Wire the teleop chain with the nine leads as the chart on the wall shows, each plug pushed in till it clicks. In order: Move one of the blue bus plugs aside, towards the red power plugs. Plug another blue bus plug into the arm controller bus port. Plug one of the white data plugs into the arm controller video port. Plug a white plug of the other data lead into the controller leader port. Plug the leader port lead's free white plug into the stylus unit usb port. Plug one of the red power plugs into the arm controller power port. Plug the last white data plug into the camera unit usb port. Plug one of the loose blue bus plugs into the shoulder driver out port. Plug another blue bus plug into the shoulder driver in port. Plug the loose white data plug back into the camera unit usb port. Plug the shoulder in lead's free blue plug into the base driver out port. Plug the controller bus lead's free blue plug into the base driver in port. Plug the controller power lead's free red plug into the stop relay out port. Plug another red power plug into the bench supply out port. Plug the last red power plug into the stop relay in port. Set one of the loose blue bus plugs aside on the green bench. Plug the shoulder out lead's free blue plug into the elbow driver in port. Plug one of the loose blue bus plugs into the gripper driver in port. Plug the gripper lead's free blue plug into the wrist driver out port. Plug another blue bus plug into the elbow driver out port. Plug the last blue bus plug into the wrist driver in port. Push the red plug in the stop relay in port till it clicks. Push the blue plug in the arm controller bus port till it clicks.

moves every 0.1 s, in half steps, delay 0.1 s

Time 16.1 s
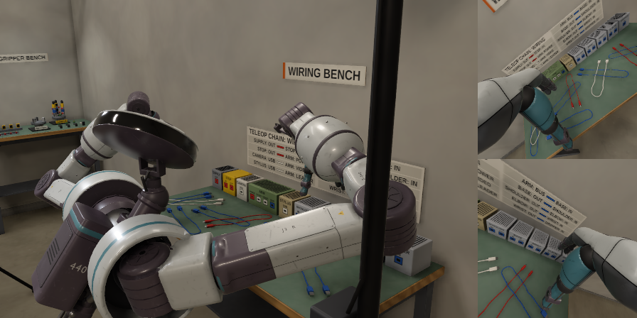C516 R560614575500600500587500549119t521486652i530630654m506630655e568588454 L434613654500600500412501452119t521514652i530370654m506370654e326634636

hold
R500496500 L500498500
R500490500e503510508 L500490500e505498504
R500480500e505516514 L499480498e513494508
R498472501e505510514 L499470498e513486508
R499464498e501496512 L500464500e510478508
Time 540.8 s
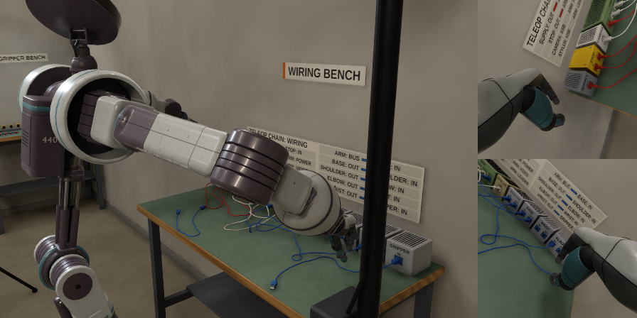C516 R575660559524596517558472576014t522534653i523582655m509554593e502558442 L443635794498592539400500495014t521466653i523417655m509446593e320561723

R440498497497558531500
R440498497493558529500
R438500498489558529500
R435502500483558528500
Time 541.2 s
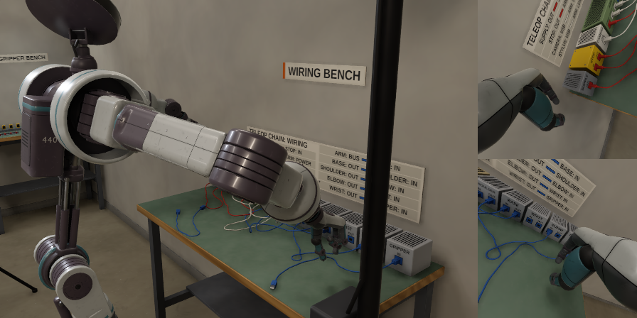C516 R562660557507599507589490545014t522534653i523582655m509554593e501557441 L443635794498592539400500495014t521466653i523417655m509446593e320561723

R433504502476558526500
R432504503470556523500
R430504504461552521500
R433508504451544514500
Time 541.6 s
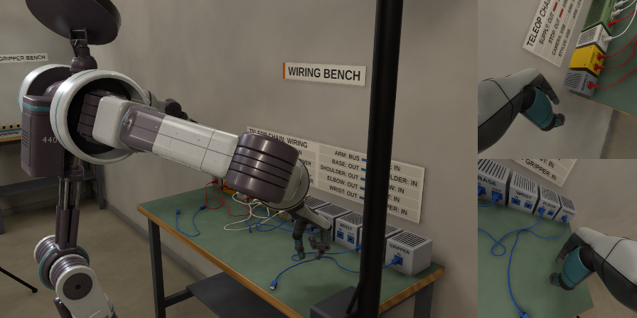C516 R547661556489599492599511506014t522534653i523582655m509554593e508560449 L443635794498592539400500495014t521466653i523417655m509446593e320561723

R438508508441532506500
R445508511436516498500
R450508512432502493500
R455510511441496492500e550532631
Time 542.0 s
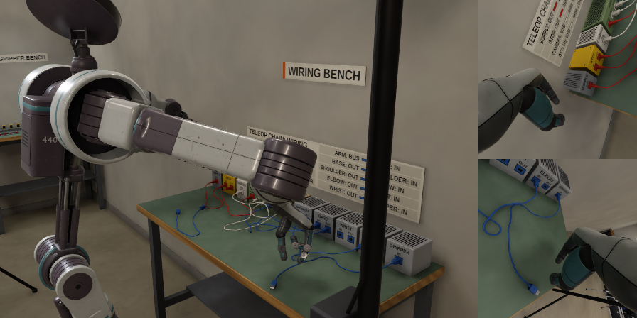C516 R534662554483589458598510482014t522534653i523582655m509554593e520568470 L443635794498592539400500495014t521466653i523417655m509446593e320561723

R461510510457496493500e546490621
R468506507468498495500e545448619
R473504504473502496500e540436616
R477504501482510498500e526454589
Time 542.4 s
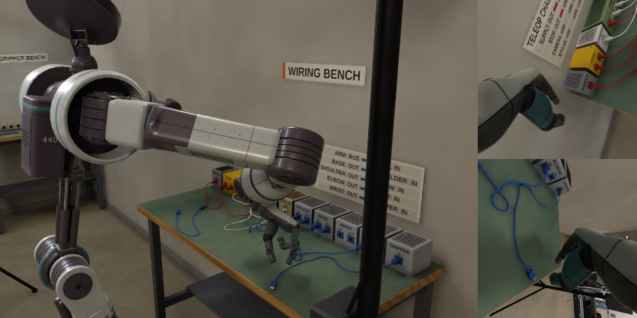C516 R526663554488575435598500482014t522534653i523582655m509554593e529568494 L443634794498592539400500495014t521466653i523417655m509446593e320561723

R478506500492518498500e513478554
R487502502497514499500e505490525
hold
R500502500
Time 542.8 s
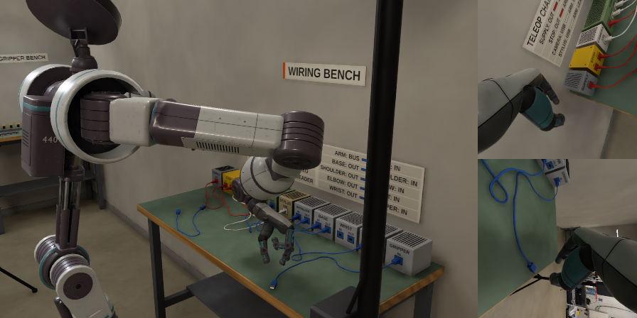C516 R521663554483571431596498474014t522534653i523582655m509554593e532561507 L443635795498592539400500495014t521466653i523417655m509446593e320561723

hold
hold
hold
hold
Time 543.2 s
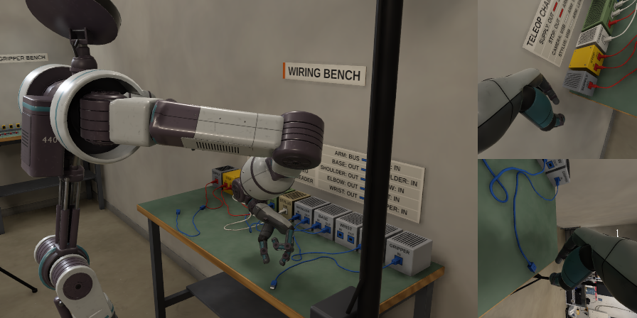C516 R521663554483571431596498474014t522534653i523582655m509554593e532561507 L443635794498592539400500495014t521466653i523417655m509446593e320561723

R501502502
hold
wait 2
R499520498500504500500
R499540498501506502500
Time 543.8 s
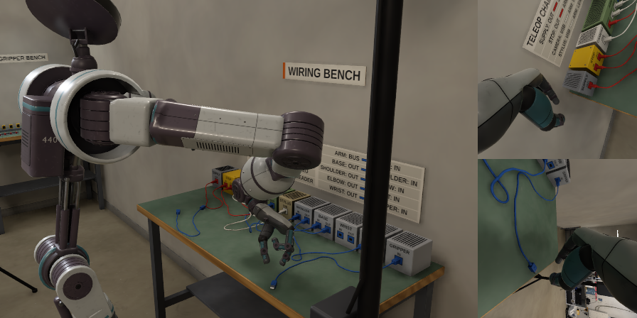C516 R522664554483571431596498474014t522534653i523582655m509554593e532562507 L443635794498592539400500495014t521466653i523417655m509446593e320561723

R499552498501506502500
R500548500500504500500
R500542500e500520517
R498534501e500514514
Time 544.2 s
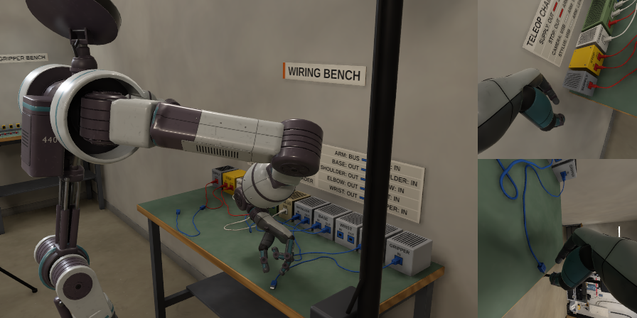C516 R521673554479571432595499470014t522534653i523582655m509554593e532567509 L443635794498592539400500495014t521466653i523417655m509446593e320561723

R500518500
hold
hold
hold
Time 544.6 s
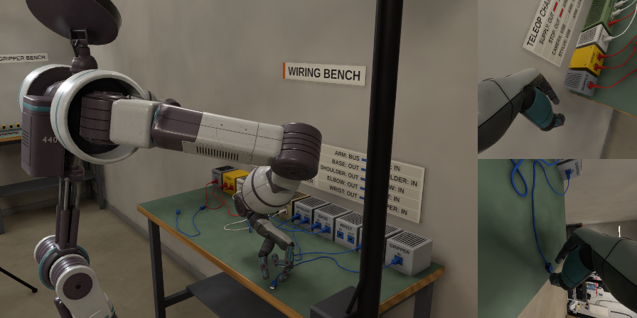C516 R521677554480570432595498470014t522534653i523582655m509554593e532569512 L443635794498592539400500495014t521466653i523417655m509446593e320561723

hold
hold
R501504502t500502500i500498500
R499510503500498500500i500497499m500500499
R499514503t499500500i500499500m499500500
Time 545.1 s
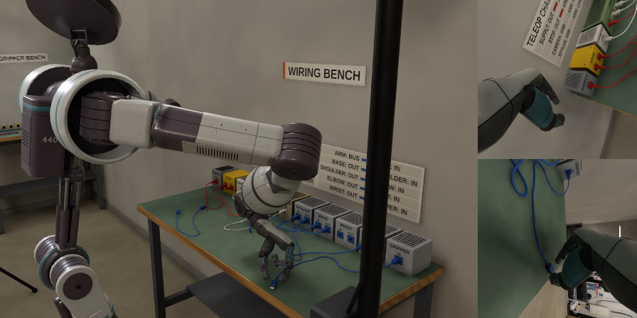C516 R521678554480571432595498470013t522535653i523581655m509554593e532569511 L443635794498592539400500495014t521466653i523417655m509446593e320561723

R498510501t499500500i500499500
R500508500t500504499i500496499m500500499
R500508500t500499500i500501500m500500501
R500508500t500503500i500497500m500500499
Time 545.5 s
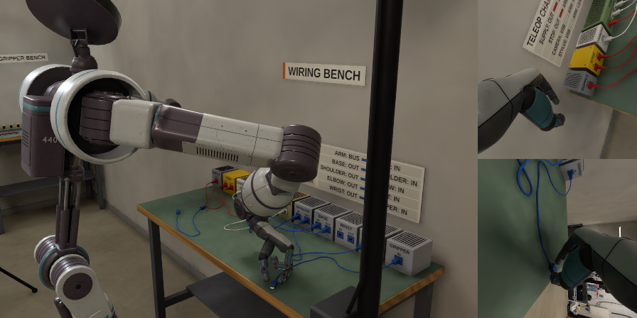C516 R521680554480571432596498471009t521537653i523578654m508554592e532571512 L443635794498592539400500495014t521466653i523417655m509446593e320561723

Rt501506499i501494499m500500496
Rt501509498i501491498
Rt500498501i500503501m500500502
R500500500t499495501i499507501m500500503
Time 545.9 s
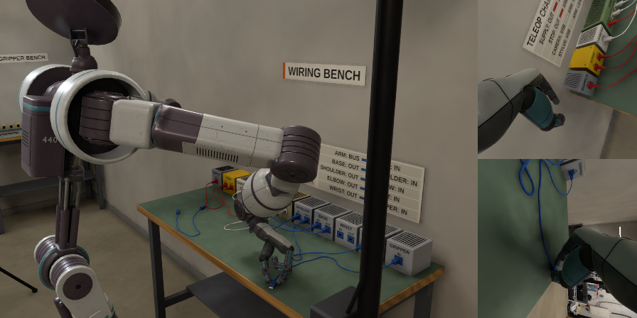C516 R521681554480571432596499471003t522541652i524574653m508554589e531571513 L443635794498592539400500495014t521466653i523417655m509446593e320561723

Rt499494501i499507501
Rt500498500i500502500m500500501
Rm500500501
Ri500499500
R500502500502498499500
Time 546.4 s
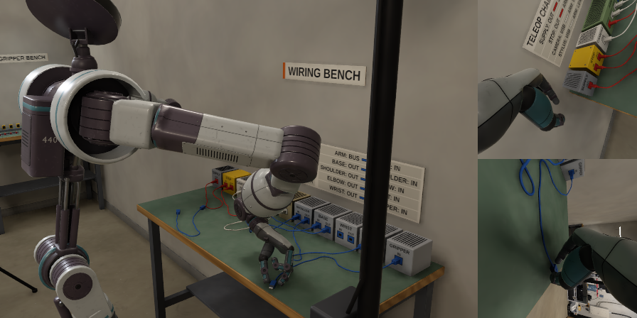C516 R521681554480571432596499471011t521536653i524581655m508554593e531571513 L443635794498592539400500495014t521466653i523417655m509446593e320561723

R500506500
hold
hold
R500500500
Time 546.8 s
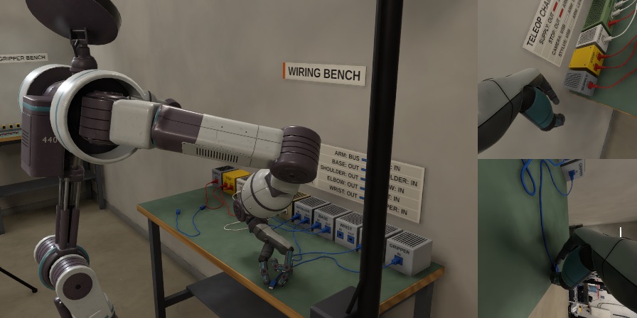C516 R521681554481571432596498471011t521536653i523580655m508554593e531572513 L443635794498592539400500495014t521466653i523417655m509446593e320561723

R500502500t500504499i500496499m500500499
Rt501508498i501492498m500499496
Rt501506499i501494499
Rt500502500m500500496
Rt499494502i499506502m500500503
Rt499493502m500500503
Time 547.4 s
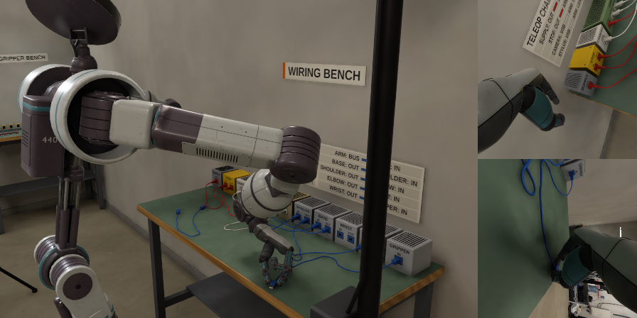C516 R521682554481571432596498471003t522541652i524575654m509554589e531572513 L443635794498592539400500495014t521466653i523417655m509446593e320561723

Ri499507501
Rt501501500i500502500m500501502
Rt501507500i501495500
R499500498t501508500i501495500
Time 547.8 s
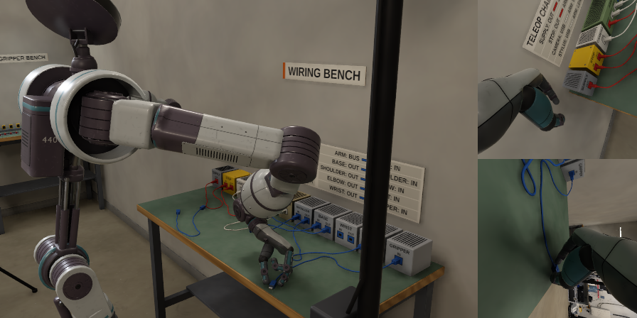C516 R521682554481571432596498471012t521535654i523580655m509554592e531572513 L443635794498592539400500495014t521466653i523417655m509446593e320561723

R499498498t501507500i501494500
R499500498t500506500i501493500
Rt500502499i500498499
Rt501507498i501493498m500500498
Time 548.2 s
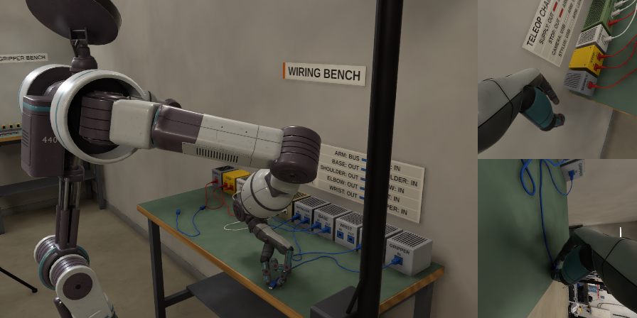C516 R521681554481571432596498471002t521542654i524576656m509554593e531572512 L443635794498592539400500495014t521466653i523417655m509446593e320561723

Rt501512496i502489496m500499496
Rt501510497i502490497
R500496500t501506498i501493498m500500496
R500492500m500500496
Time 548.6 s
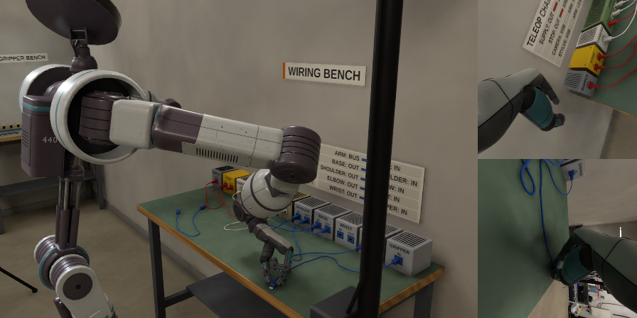C516 R521681554481571432596498471000t521544653i524575655m509554590e531572512 L443635794498592539400500495014t521466653i523417655m509446593e320561723

R500484500m500500496
R500478500i501494498m500500496
R500474500m500500496
R500474500m500500496
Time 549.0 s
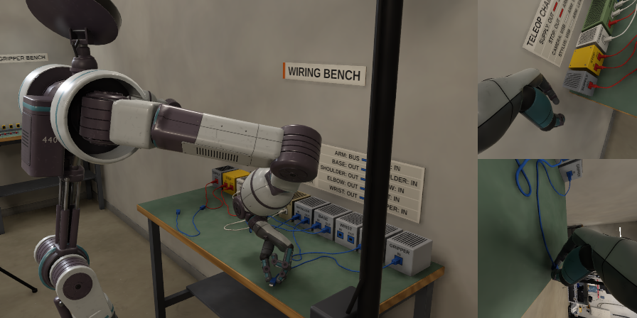C516 R521678554481571432596498471001t521543653i524575655m509554585e532570511 L443635794498592539400500495014t521466653i523417655m509446593e320561723

R500478500
R500482500m500501498
R500488500
hold
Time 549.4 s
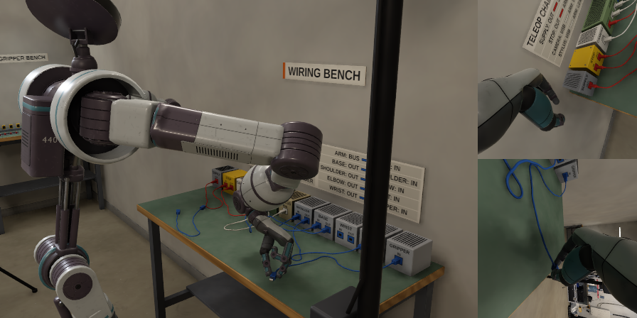C516 R521674554481571432596498471001t521543653i524575655m509554581e532568509 L443635794498592539400500495014t521466653i523417655m509446593e320561723

hold
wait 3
R499500498
hold
hold
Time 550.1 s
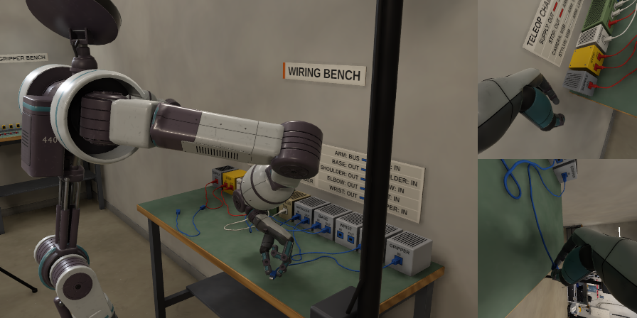C516 R521673554481571432596498471001t521543653i524575655m509555580e532568509 L443635794498592539400500495014t521466653i523417655m509446593e320561723

hold
R511490509500490500500
R521480517500480500500e506474508
R530472526508478502500e504462495
R534474525521482505500e499462467
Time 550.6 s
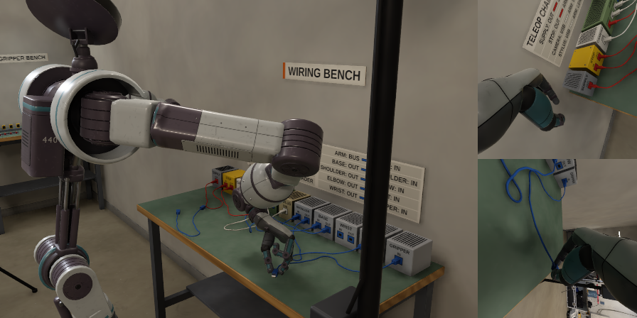C516 R523671556486571431598498478001t521543653i524575655m509555580e532566510 L443635794498592539400500495014t521466653i523417655m509446593e320561723

R536478521534490511500t502507498e492462424
R533484514546496515500t503509498i501492498m500501499e481468394
R535484512553494517500t502510497i501491497e471470375
R536484514553484517500t502512497i501489497e463474370
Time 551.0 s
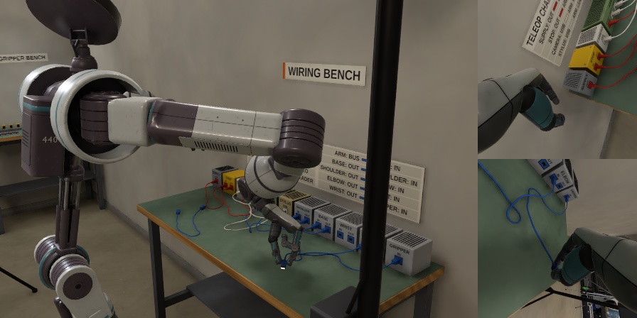C516 R530667561486583446599508487001t522543653i524575655m509555580e531558498 L443635795498592539400500495014t521466653i523417655m509446593e320561723

R538482520548466511500t502513496i502488496m500500499e459480383
R540482526541452504500t502514496i502487496
R542484530534444496500
R542486530530440491500
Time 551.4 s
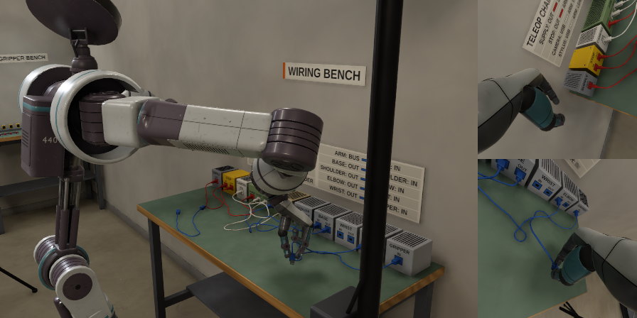C516 R537664567486595471598518512001t522544653i524575655m509556579e524554476 L443635794498592539400500495014t521466653i523417655m509446593e320561723

R541490528525438488500
R540492526522438485500e470496448
R540494526518438480500e476496461
R538496527516436477500e479496466
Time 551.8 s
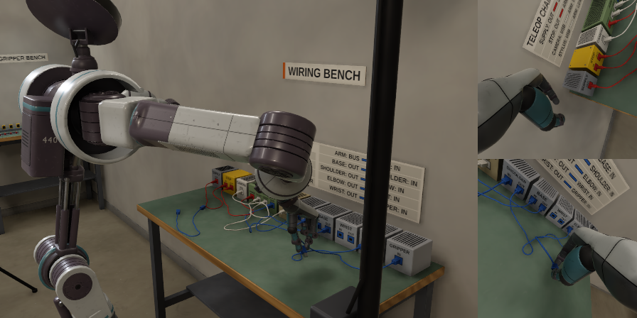C516 R547662573503599484584506554001t521544653i524575655m509556579e518553464 L443635794498592539400500495014t521466653i523417655m509446593e320561723

R535500527510436476500
R538500527508438473500
R537502526507440471500
R535506522504440471500
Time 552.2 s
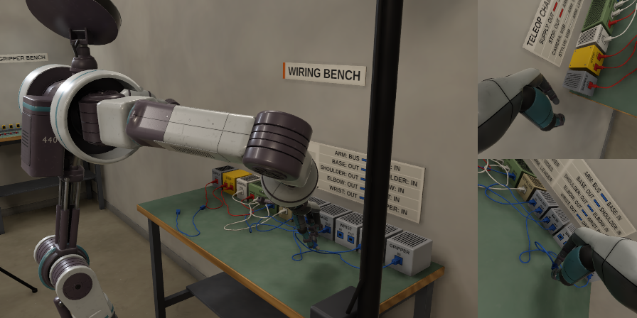C516 R555661580524597497552490585001t521544653i524575655m509556579e516553460 L443635794498592539400500495014t521466653i523417655m509446593e320561723

R535504522503440469500
R535506522500440468500
R535508522500442468500
R536506521499446467500
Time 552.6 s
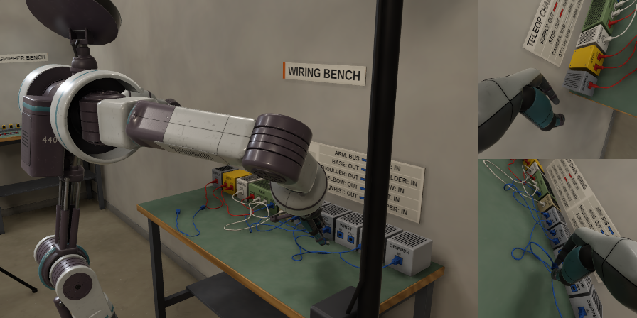C516 R562661586542590513509481598001t521544653i524575655m509556579e516554460 L443635794498592539400500495014t521466653i523417655m509446593e320561723

R532508519495450467500
R530506519494454466500
R529506521495458467500
R531510520494462470500
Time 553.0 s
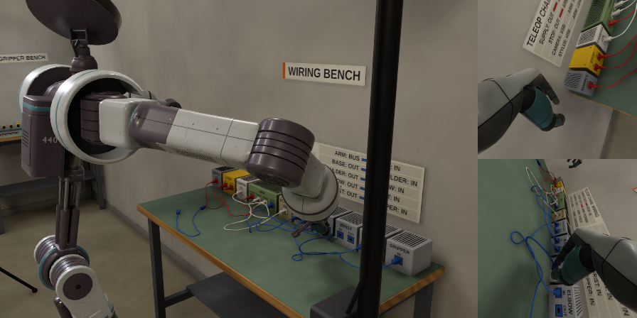C516 R570662591555578529470486594001t521544653i524575655m509556579e517558463 L443635794498592539400500495014t521466653i523417655m509446593e320561723

R541506528495466475500
R547506531495470482500
R546508529499478491500
R536506524501486497500
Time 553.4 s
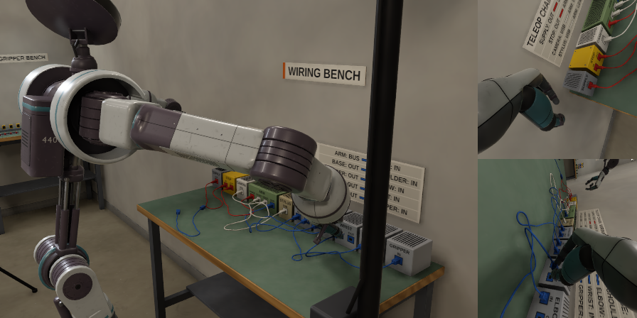C516 R578663597560569541446497584001t521544653i524575655m509556579e520562469 L443635794498592539400500495014t521466653i523417655m509446593e320561723

R519504514500494500500
Rt503512497i502489497
Rt502507498i501493498
R499500498t502506498i500495498
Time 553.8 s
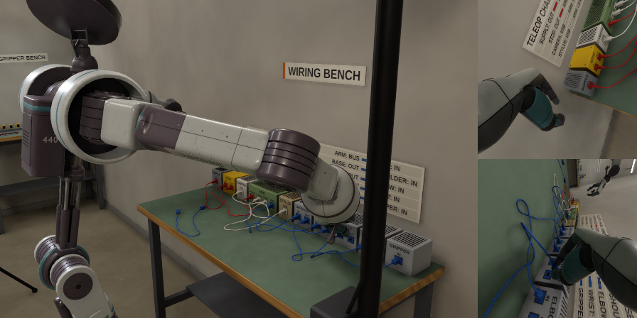C516 R582664601558568545440498580001t521544653i524575655m509556579e522564474 L444635794498592539400500495014t521466653i523417655m509446593e320561723

hold
R501504502t502507498i501494499m500500501
R499516503i501493499
R499528503498500501500m500499500
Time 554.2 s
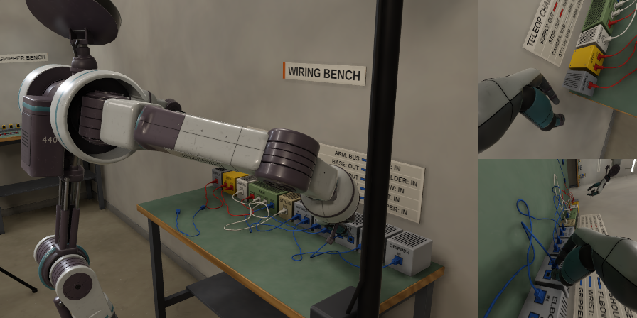C516 R582664601558568545440498580002t522543653i524576655m509556579e522564474 L443635794498592539400500495014t521466653i523417655m509446593e320561723

R501536504m500500499
R504532509499500503500i501493498
R506526508
R510516508
